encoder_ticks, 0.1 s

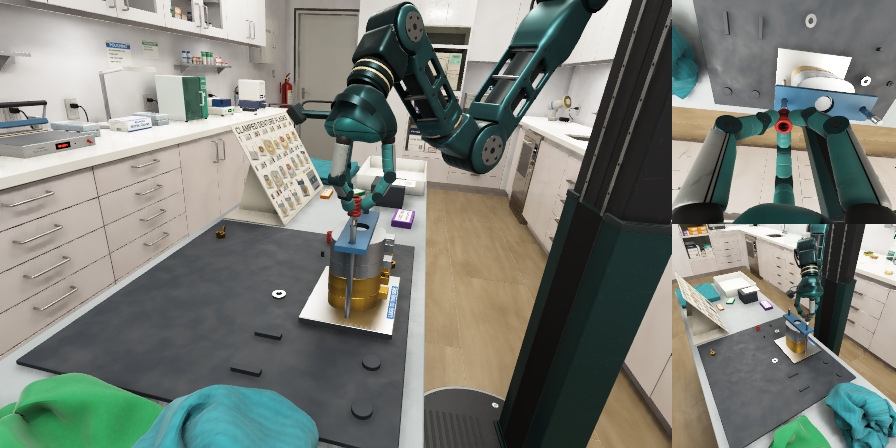R joints -37 28 109 15 -99 164, 429 302 1113, 0 0 -100, -49 -87 0, 13, tips 0 -15 151, 13 7 151, -12 7 151. Torso joints 827. Base. Camera 397 826 1287, 10 -92 -38, -99 -13 5
1624,2366,3289,2222,921,3914,13,0,-15,151,13,7,151,-12,7,151,827,0,0,2048

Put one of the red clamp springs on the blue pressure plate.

1624,2360,3284,2221,932,3911,27,0,15,131,-21,-14,122,22,-15,121,827,0,0,2048
